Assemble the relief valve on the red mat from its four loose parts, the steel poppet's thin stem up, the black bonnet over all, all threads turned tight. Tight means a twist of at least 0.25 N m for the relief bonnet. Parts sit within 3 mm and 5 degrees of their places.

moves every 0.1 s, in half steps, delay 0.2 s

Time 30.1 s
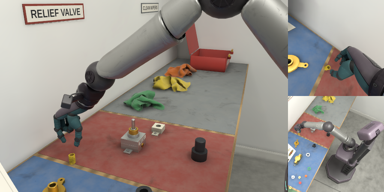C521 R445597411500600500409500541019t515523624i515571625m507544574r490541565l478539560e536496367

hold
hold
R504516502i500501500
R504532502
R504550502
R504556502
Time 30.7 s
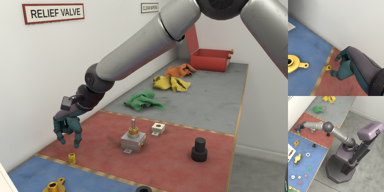C521 R445599411500600500409500541020t515523624i515571625m507544574r490541565l478539560e535496367

R503552500
R503542500
R503526500
hold
hold
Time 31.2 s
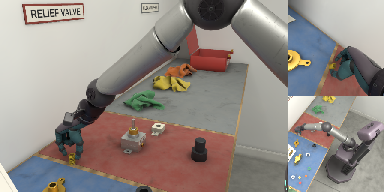C521 R445609411500600500409500541020t515523624i515572625m507544574r490541565l478539560e532501370

hold
hold
Rt500505500i500495500
hold
Rt500505500i500495500
Rt500504500i500495500
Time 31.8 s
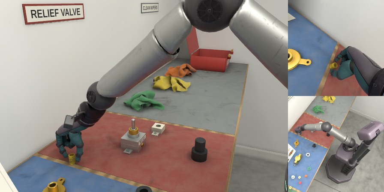C521 R445610411500600500409500541016t515525624i515569625m507544574r490541565l478539560e532502370

Rt499504500i500495500
Rt499504500i500495500
Rt500504500i501494500
Rt500501500i500498500
Rt501505498i501494498m500500499l501500499
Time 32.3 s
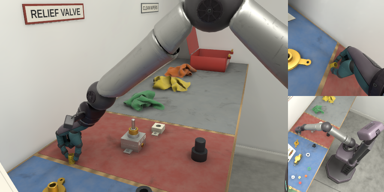C521 R445610411500600500409500541007t515531625i515563626m507544574r490541565l478539560e532502370

Rt501510497i501491497m500500497r500500497l501500497
R503498500t502512496i502489496
R503486500m500500497r500500497l501500497
R503468500t501512497m500500497r500500497l501501497
R507440503i501489497m500500497
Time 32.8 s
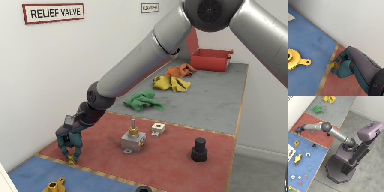C521 R445610411500600500409500541006t515532624i516561625m507544571r490541563l479539557e532502370

R512416506m500500497r500500497l500500498
R524396512m500500497l500500498
R540386521i502488496m500500497r500501497l500500498
R562392532
R583408544m500500497l500501499
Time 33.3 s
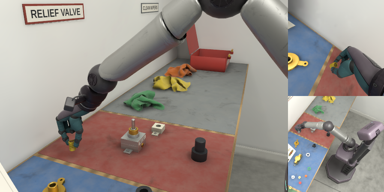C521 R447597412500600500409500541005t515532624i515561626m507544566r490540559l479540553e536496368

R602430552m500501498r499501499l500501499e578436523
R611452558
R619472562
R622486563m500500499r500501499l500501499
R623494564
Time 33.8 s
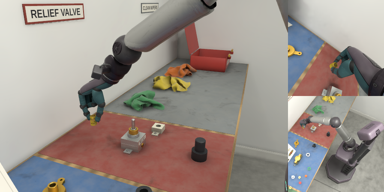C521 R462582420500600500409500541006t515532624i516560625m507545563r490542557l479541552e551482371

R618498561
R602498552
R581498540
R550498525
hold
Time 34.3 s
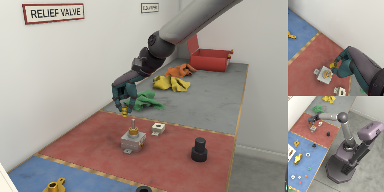C521 R486580433500600500409500541006t515532624i516560625m507545562r490543556l478542551e566475381

hold
R506500501
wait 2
R504508499
R504516499
R504524499
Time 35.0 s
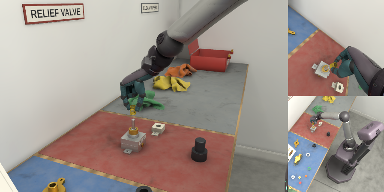C521 R491580436500600500409500541006t515532624i516560625m507545562r490543556l478542551e571474383

R504528499
R503530500
R503532500
R502536499
R502536499
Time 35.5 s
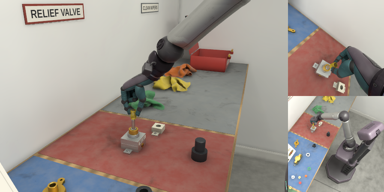C521 R491585435500600500409500541006t515532624i516560625m507545562r490543556l478542551e570475386

R502536499
R502532499
R503522500
hold
hold
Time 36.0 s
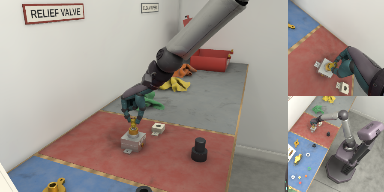C521 R491592436500600500409500541006t515532624i516560625m507545562r490543556l478542551e568478391

hold
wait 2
Rt502509498i501492498
Rt500503499i500497499
Rt500499500i500501500
Rt500497500i500503500
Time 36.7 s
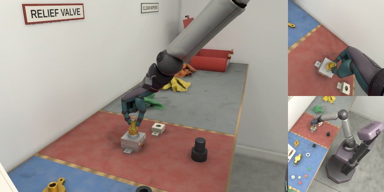C521 R491594436500600500409500541006t515532624i516560625m507545562r490543556l478542551e568478393

Rt500495500i500505500
Rt500491500i499510500m500499505r500500503l500498504
Rt500493500i499508500m500499504r500499504l500499503
Rt500497500i500504500m499498508r500498507l501498506
Rm499500506r500499504l500500503
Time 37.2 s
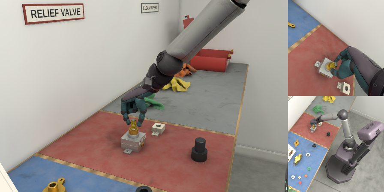C521 R491594436500600500409500541015t515526624i515567626m507544564r490543557l478541552e568478393

Rm500500506r500501503l500500503
R502496499m500500502r500500502l500500502
R502492499m500500502r500500502
R502484499
R502476499r500499501l501500501
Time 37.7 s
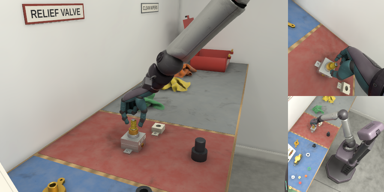C521 R491594436500600500409500541020t515522624i515571626m506543573r490542564l478540558e568478393

R503470500r500499501
R506460498r500499501
R512454496500498500500
R532460489500490500500
R553472484500482500500e553478499
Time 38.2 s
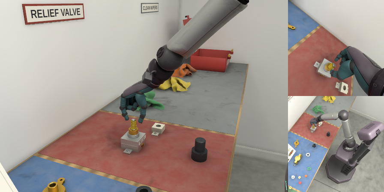C521 R491589435500600500409500541020t515522624i515571626m506543574r490540566l479540559e569476389

R568486478500470500500e569480517
R574492476500460500500e575486525
R577496474500454500500e573490526
R577498474498450501500e568492522
R577498474498450501500
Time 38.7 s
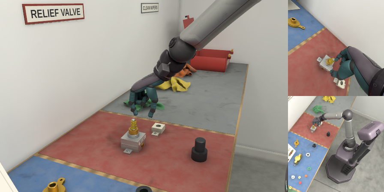C521 R501584432500600500404500528020t515522624i515571626m506543574r490540566l479540559e580472389

R577498474498448501500
R577498474500448500500
R578500471500448500500
R576500472500450500500
R579498473500450500500
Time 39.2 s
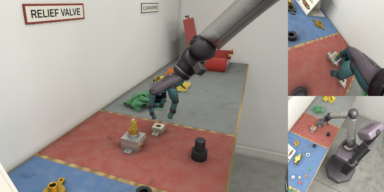C521 R516584427500600500400500494020t515522624i515571626m506543574r490540566l479540559e592471392

R577498474500450500500
R577498474498450501500
R577502474497448500500
R576506475499450498500
R567512476499452498500
